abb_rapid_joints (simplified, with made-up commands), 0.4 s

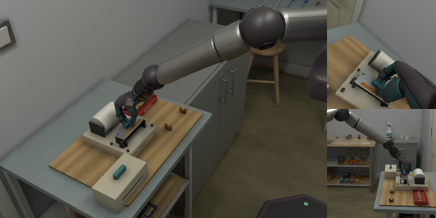R joints -56 81 -41 59 36 20 22, 647 384 947, 0 0 -100, 100 9 0, 8, tips 15 33 124, 24 56 125, 6 56 125, -10 42 56, -22 42 51. Torso joints 883. Camera -15 1057 1732, 47 -63 -62, -82 -57 -5
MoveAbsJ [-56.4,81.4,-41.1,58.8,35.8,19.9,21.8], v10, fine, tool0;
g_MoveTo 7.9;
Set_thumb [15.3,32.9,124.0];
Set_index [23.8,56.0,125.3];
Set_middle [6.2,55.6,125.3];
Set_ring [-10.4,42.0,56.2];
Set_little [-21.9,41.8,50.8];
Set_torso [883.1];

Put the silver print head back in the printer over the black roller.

MoveAbsJ [-56.9,79.9,-41.3,59.6,35.6,20.7,21.6], v20, fine, tool0;
g_MoveTo 27.1;
Set_thumb [15.2,21.6,124.4];
Set_index [25.0,70.0,125.0];
Set_middle [6.3,70.7,125.1];
Set_ring [-10.4,41.0,58.2];
Set_little [-21.9,40.8,51.8];
